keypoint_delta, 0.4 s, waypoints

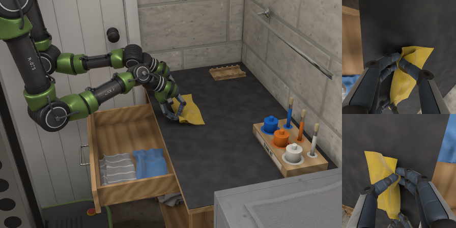R -19 819 1305, 27 96 6, -92 28 -28, 0, tips 0 -10 143, 12 2 145, -12 1 146. L -51 816 1465, 27 96 6, 91 -28 31, 0, tips 0 7 146, 12 -5 147, -12 -5 147. Base. Camera 1649, -2 53 85, 100 5 0

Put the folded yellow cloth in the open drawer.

R500501500t500522487i500481489m500480488 L498501499497501500496501500t500493492i500503495m500503496 B500500500
